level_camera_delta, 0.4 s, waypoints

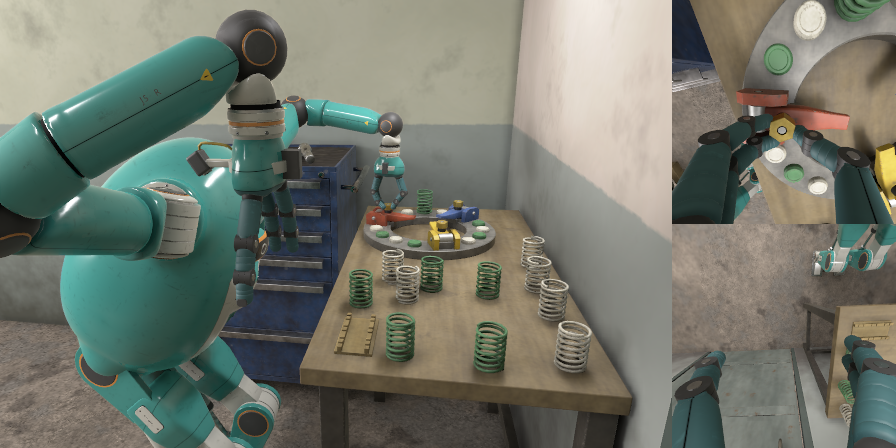R -85 217 525, 0 100 0, 17 0 98, 126, tips 0 -75 146, 12 74 147, -12 74 147. L 148 401 1404, -1 100 1, 91 1 -43, 14, tips 0 16 144, 12 -19 147, -12 -11 144. Base. Camera 1287, -1 31 95, 100 2 0

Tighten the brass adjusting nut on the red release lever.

R500500500 L499500501500611500486t500470483i500530486m500519491 B500500500
